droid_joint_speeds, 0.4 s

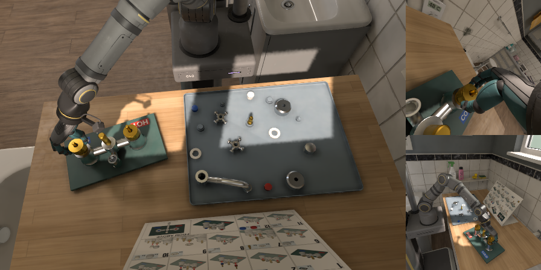R joints 9 34 -40 94 14 25 16, 451 -368 949, 0 0 -100, 44 -90 0, 34, tips 13 15 104, 20 62 105, 6 63 105. Torso joints 538. Base. Camera 747 -16 1600, -42 0 -91, 7 100 -3

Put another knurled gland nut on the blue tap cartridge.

[0.02, 0.03, 0.03, 0.02, 0.02, -0.05, -0.01, 0.76, -0.006, 0.000, 0.000, 0.000, 0.000, 0.000, 0.000, 0.000, 0.000, 0.000, 0.000, 0.000, 0.000]
